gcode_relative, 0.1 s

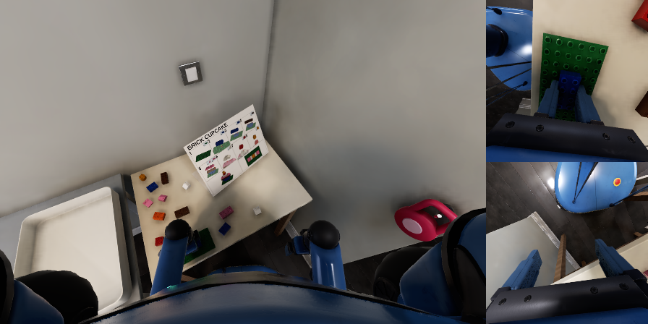R 215 -225 134, 0 0 -100, 0 100 0, 94. L 280 198 26, 0 0 -100, 91 41 1, 30. Base. Camera 102 -4 869, 58 -3 -82, -6 -100 0

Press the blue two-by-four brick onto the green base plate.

T2 G91 G1 X0.0 Y0.0 Z0.0 A0.0 B0.0 C0.0 S46.3
